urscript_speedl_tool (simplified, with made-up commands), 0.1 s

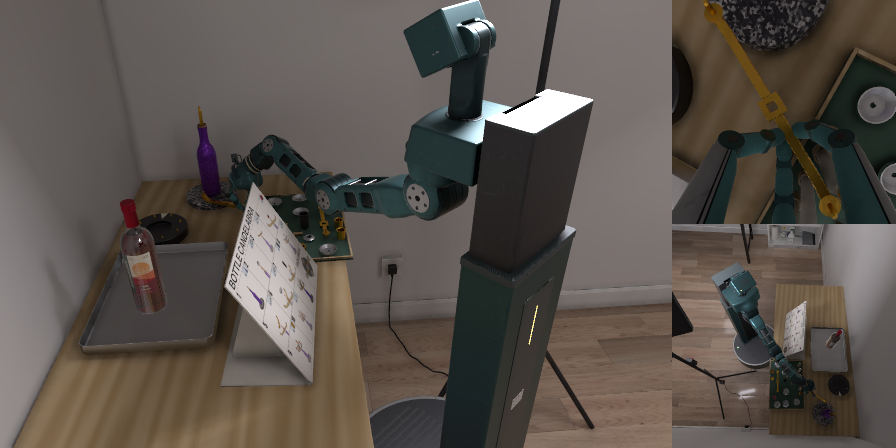R -303 846 1494, -22 96 17, 98 21 4, 5, tips 0 -7 148, 17 10 152, -5 3 148. Base. Camera 901, -1 52 85, 100 2 0

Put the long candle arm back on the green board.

speedl(in_tool([0.021, -0.027, -0.119, 0.00, 0.00, 0.00]), a=5)
rq_move(252)
set_thumb([0.000, 0.000, 0.000])
set_index([0.000, 0.000, 0.000])
set_middle([0.000, 0.000, 0.000])
set_base([0.000, 0.000, 0.00])
